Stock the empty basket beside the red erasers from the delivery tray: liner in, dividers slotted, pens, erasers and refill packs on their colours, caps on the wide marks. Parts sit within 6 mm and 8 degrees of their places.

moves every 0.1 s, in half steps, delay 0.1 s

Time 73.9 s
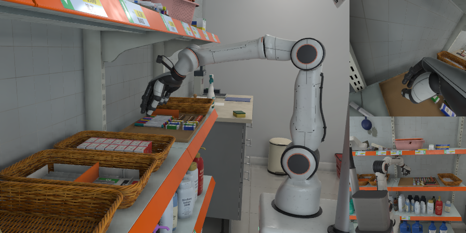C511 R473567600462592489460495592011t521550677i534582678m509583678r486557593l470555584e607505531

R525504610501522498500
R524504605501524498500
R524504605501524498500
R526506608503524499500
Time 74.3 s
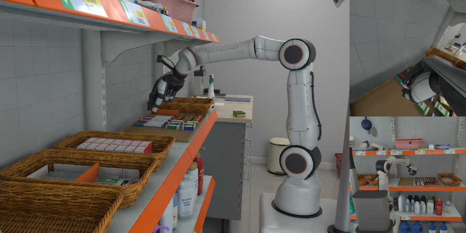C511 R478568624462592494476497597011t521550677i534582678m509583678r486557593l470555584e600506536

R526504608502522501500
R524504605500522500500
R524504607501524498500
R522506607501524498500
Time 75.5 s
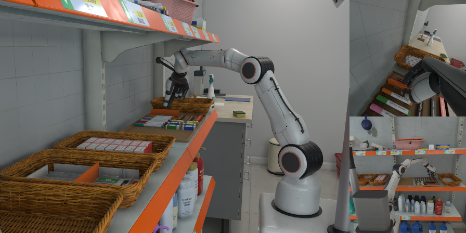C511 R490573688467594506520501598011t521550677i534582678m509583678r486557593l470555584e576521569

R506502513
R502498505502502501500
hold
R501498496
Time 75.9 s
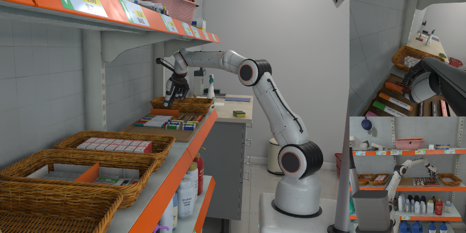C511 R491574691467594507522500597011t521550677i534582678m509583678r486557593l470555584e575523572

hold
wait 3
R501496496
R502496494
hold
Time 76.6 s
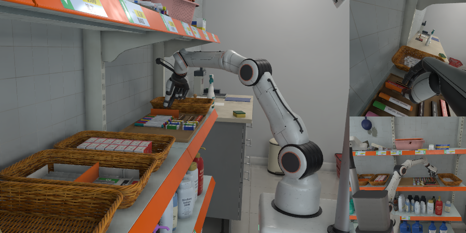C511 R491574691467594508522500597011t521550677i534582678m509583678r486557593l470555584e575523572

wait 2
R499500497
R497504497
R495506496
R495508496
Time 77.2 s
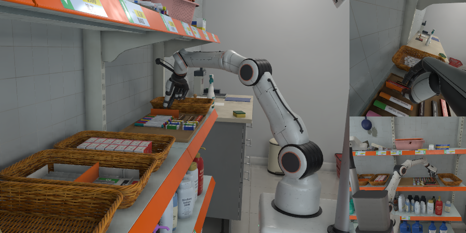C511 R490575691467594508523500597011t521550677i534582678m509583678r486557593l470555584e575523572

R498508495
R500508496
R501506498
R501508498
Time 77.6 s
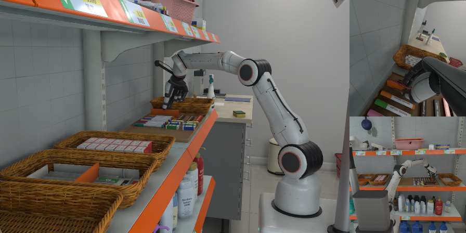C511 R489577690467594508522500597011t521550677i534582678m509583678r486557593l470555584e574523572

R503510499
R503510497
R503508497
R501508498
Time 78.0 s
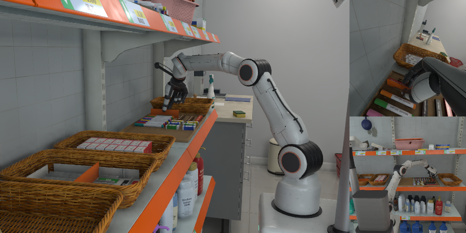C511 R489579690467594508523500597011t521550677i534582678m509583678r486557593l470555584e574523572

R501508498
R501510498
hold
R503500497
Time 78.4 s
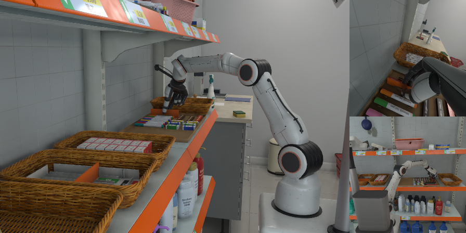C511 R489582690467594508523500597011t521550677i534582678m509583678r486557593l470555584e574523572

hold
Rt500502500i500499500m500498500
Rt500506500i500495500m500495500
Ri500495500m500494500
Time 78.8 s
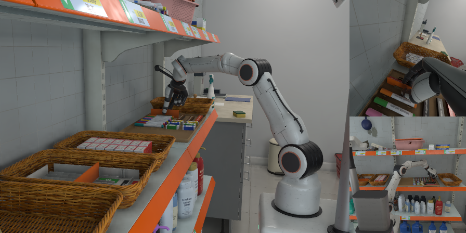C511 R489582690466594508523500597011t521550677i534582678m509582678r486557593l470555584e574523572

Rt500506500i500494500m500494500
Rt500505500i500494500m500499500
Rt500505498i499498499m500497498
Rt501510496i498496498m500495497r500500496l500501497
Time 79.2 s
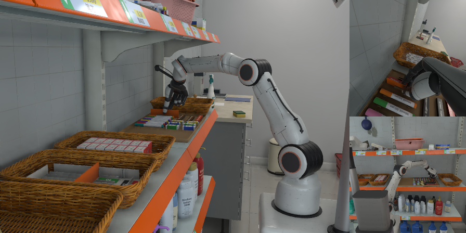C511 R490582690467594508523500597000t521556678i534577679m509578679r486557593l470555584e574523572

Rt501515494i498494497m500492496l501500496
Ri498493497r500500496l501501496
Ri498492497m499491496r499500496l501501496
Rr499500496
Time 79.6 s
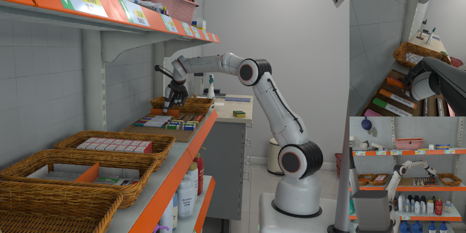C511 R490582690467594508523500597000t521558676i534577678m509578678r486557589l470556581e574523572

Rr500501496l500501497
Rr500501496l500501497
hold
Rr500501496l500501497
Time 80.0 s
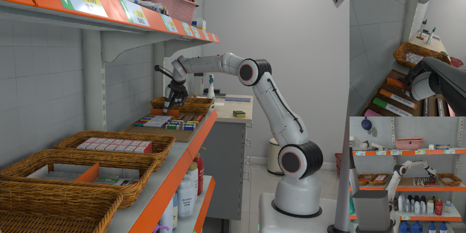C511 R489582690467594508522500597000t521558676i533577678m509577678r486558584l470558576e574523572

hold
hold
R501480496r499502498l500501499
R500462494500498500500
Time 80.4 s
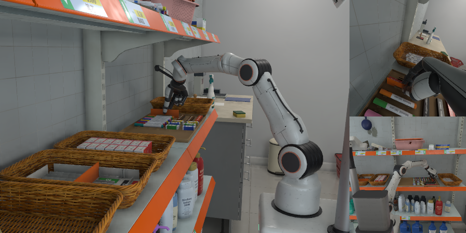C511 R489582690467594508522500597000t521558676i533577678m509577678r486559581l469559573e574523572

R497452473500496500500
R494458448501492498500
R488468419501486496500
R486478401501482496500
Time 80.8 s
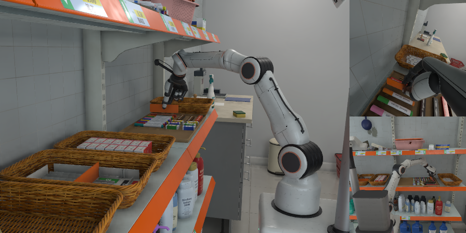C511 R488574685467594507519500598000t521557676i533577678m509577678r486560580l469560573e576520568

R483486391503480497500
R485490387503480499500
R488492389503480499500
R489492387504480500500
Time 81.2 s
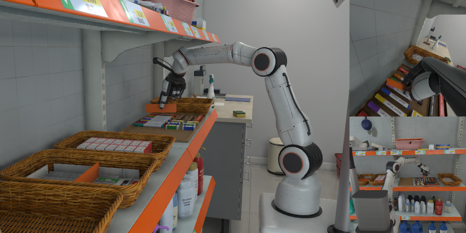C511 R485571662468594505505496600000t521557676i533577678m509577678r486560580l469560573e584512554

R487492386504478500500
R488490391502478501500
R488488391502478501500
R490488391504478501500
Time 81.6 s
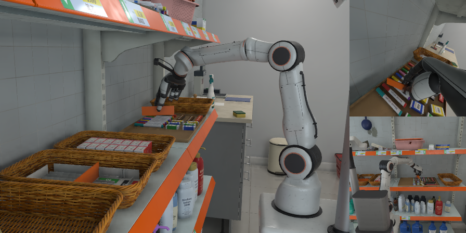C511 R482569638467594504490492599000t521557676i533577678m509577678r486560580l469560573e595507541

R489488387504478501500
R488486389501478503500
R488486389501476503500
R490488391503478503500
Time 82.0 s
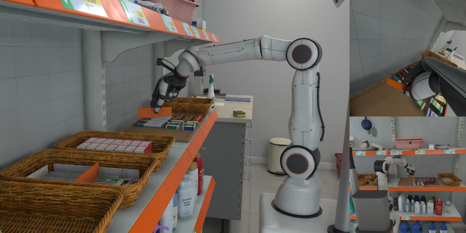C511 R479567614465594503475488596000t521557676i533577678m509577678r486560580l469560573e606505532

R490488391503478503500
R487488388502476505500
R488488391502476505500
R489490393503476503500
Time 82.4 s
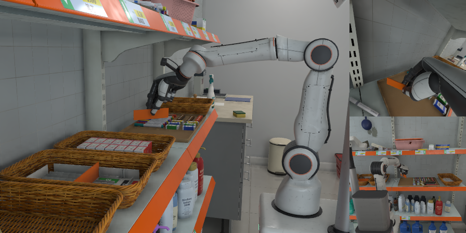C511 R477564589462592501460482590000t521557676i533577678m509577678r486560580l469560573e617506527

R487488393503476503500
R486488390501474503500
R486488390501474503500
R486490390502476501500
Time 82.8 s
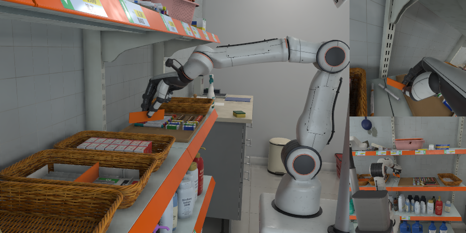C511 R474562566460591498445478581000t521557676i533577678m509577678r486560580l469560573e625507528

R484492389503476499500
R482492389503476497500
R483492391503478497500
R482492389504478495500
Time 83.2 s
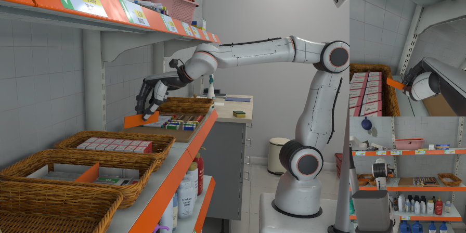C511 R472560541461592495432475569000t521557676i533577678m509577678r486560580l469560573e626507531

R481492390506478496500
R482494389506478496500
R484494389504480495500
R484496389503480497500
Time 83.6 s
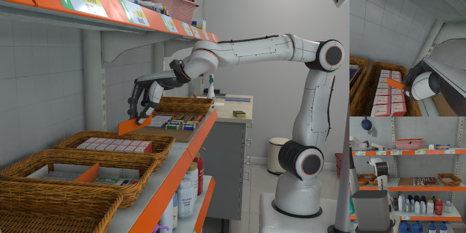C511 R468559517465593495422474557000t521558676i533577678m509577678r486560580l469560573e620506534

R482498389503480497500
R484500389501480496500
R483502391500480496500
R485504392500478496500
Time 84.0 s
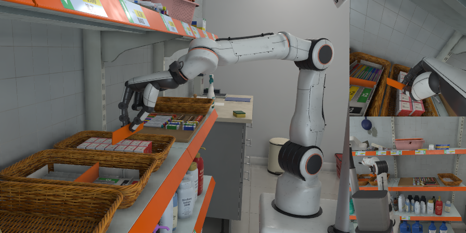C511 R466559493468595494414474545000t521557676i533577678m509577678r486560580l469560573e610505531

R485510392497478492500
R484518396491480490500
R482528401486480486500
R484534413485480484500
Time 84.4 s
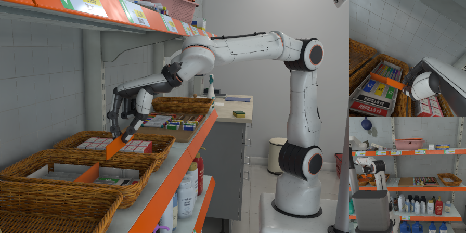C511 R463562469475596489407480531000t521558676i533577678m509577678r486560580l469560573e600506525

R486530435486484486500
R489524455486488491500
R492516476489492494500
R496508488493496497500
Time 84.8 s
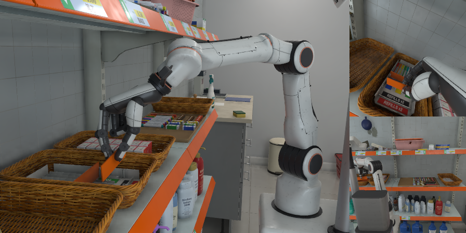C511 R461569453488597478403492522000t521558676i533577678m509577678r486560580l469560573e591508520

R498502495
hold
R501500503498500499500
hold
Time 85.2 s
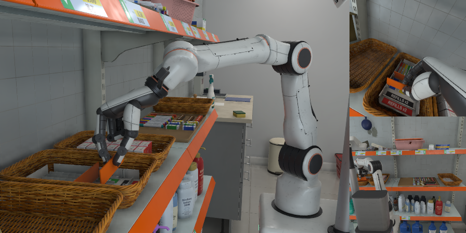C511 R460570451489596475402494520000t521558676i533577678m509577678r486560580l469560573e589508519

hold
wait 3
R500498504
R502498505
hold
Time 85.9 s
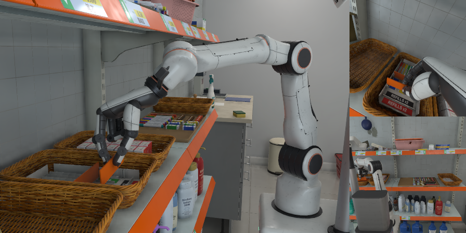C511 R460570451490596475402495520000t521558676i533577678m509577678r486560580l469560573e589508519

hold
hold
R503502503499498502500
R504506506497496503500
R504504506
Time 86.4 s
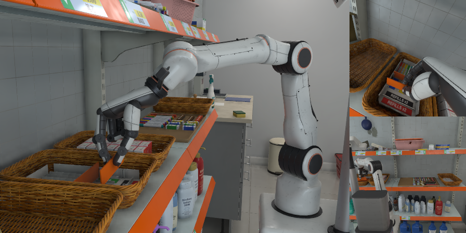C511 R460571451490596475402494519000t521558676i533577678m509577678r486560580l469560573e590508520

hold
hold
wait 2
R502500501
R502502501t501513496i499492497m499493497r500501499
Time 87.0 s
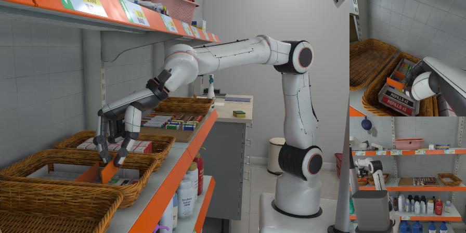C511 R461571452489596473402494518000t521558676i533577678m509577678r486560580l469560573e591507520

R502504501
R502504501503498499500
R502504501
R502502501
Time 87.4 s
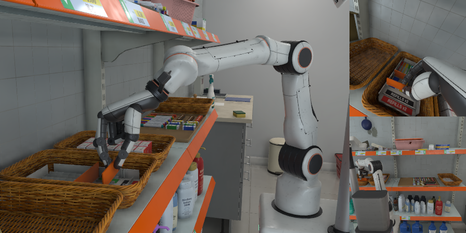C511 R461573452490596474402494517000t521557676i534577678m508577678r486561579l469560573e590508520

R502502501
R501504498
R501504498
hold
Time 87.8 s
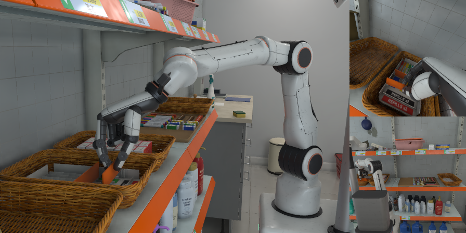C511 R460574451490596474402494517000t521557676i534576678m508577679r486561579l469560573e590508520

hold
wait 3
R503494503497500501500
R503488503
R503486503497500501500
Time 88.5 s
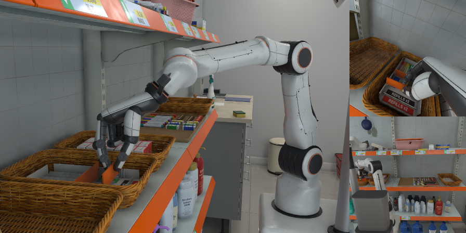C511 R461574451490596473402494517000t521557676i534576678m508577679r486561579l469560573e590508520

R503488503497500501500
R502492505
R502496505502500501500
hold
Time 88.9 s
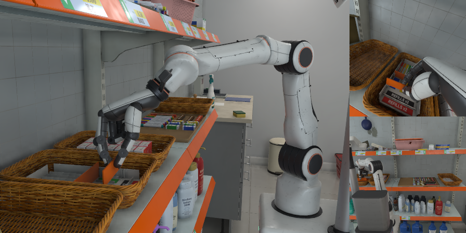C511 R461572451489595472402494518000t521557676i534576678m508577678r486561579l469560573e591507521

hold
hold
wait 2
R501496503501502498500
R502494501503506497500
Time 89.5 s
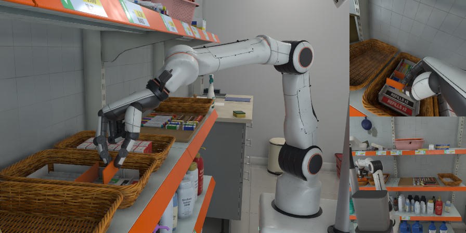C511 R461572452489596473402494518000t521557676i534576678m508577678r486561579l469560573e591507521

R502494501504506500500
R502496501503504499500
R502498501503502499500
hold
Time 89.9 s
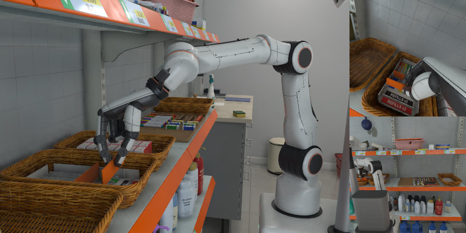C511 R461571452489596476402495521000t521557676i534576678m508577678r486561579l469560573e590508519

hold
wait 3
R501502503
R502506501
R502506501
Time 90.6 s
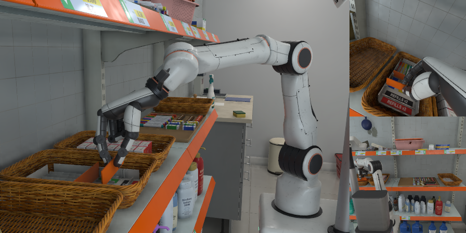C511 R461571452489597476402494521000t521557676i534576678m508577678r486561579l469560573e589508519

R502504501
R502502501
R502504501
R502504501
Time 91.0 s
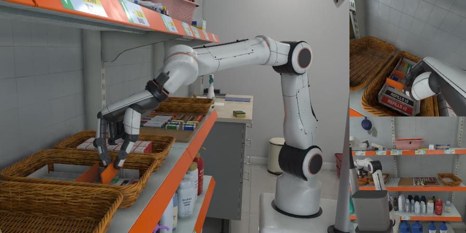C511 R461573451489597476402494521000t521557676i534576678m508577678r486561579l469560573e589508519

R500502500
hold
R502498501
hold
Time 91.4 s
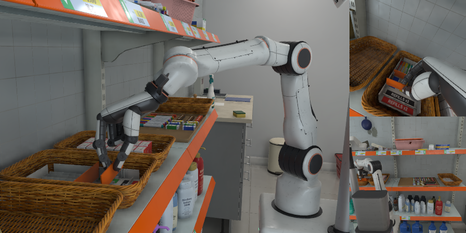C511 R460574451489597476402494521000t521557676i534576678m508577678r486561579l469560573e589508519

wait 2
R504500501498498499500
R506504502497498501500
R503506503497500501500
R503504503496500500500
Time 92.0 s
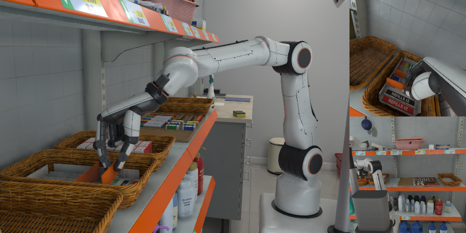C511 R461574451490596475402495520000t521557676i534576678m508577678r486561579l469560573e589508519

R503502503496500500500
R505500504497502501500
R506498502497504501500
R506498500497506501500
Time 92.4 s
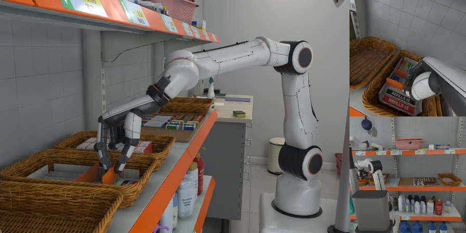C511 R461575451489596473402495521000t521557676i534576678m508577678r486561579l469560573e590508520

R504498501
R502500505497498501500
R500502506496496500500
R500502506496496500500
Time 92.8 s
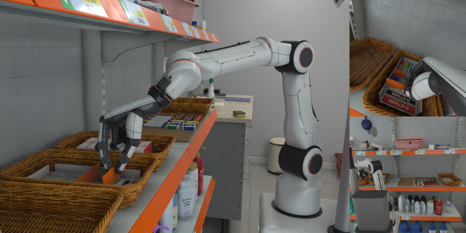C511 R461575451488595472403494523000t521557676i534576678m508577678r486561579l469560573e591507520

hold
hold
hold
R501498503
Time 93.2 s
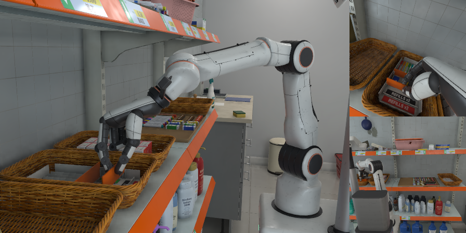C511 R461576452488595470402495521000t521557676i534576678m508577678r486561579l469560573e591507521

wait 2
R501500503500498500500
R501504503497496501500
R501508503
R500508504497498501500
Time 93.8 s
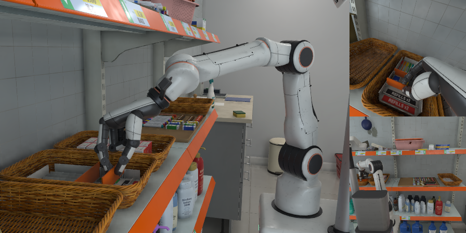C511 R461577452488594469402495520000t521557676i534576678m508576678r486561579l469560573e592507521

R499508504
R499510502
R499510502
R501508503
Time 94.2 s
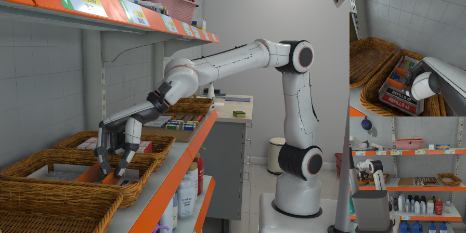C511 R461579452488594468402494519000t521557676i534576678m508576678r486561579l469560573e591507521

Rt502512496
R502502501t501506498i499496498m500497498
R502500501t500499500i500501500m500501500
hold
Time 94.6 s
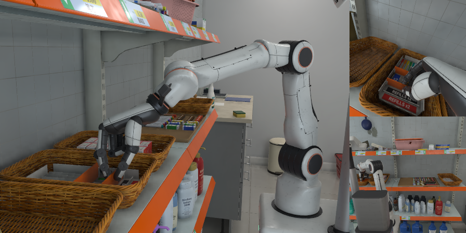C511 R460580452488594468402494519000t521556677i534577678m508577678r486561579l469560573e591507521

Rt500499500i500502500m500502500
Rt500498500i500502500m500502500
Rt500497500i500503500m500503500
Rt500495500i500505500m500505500r500499502l500500503
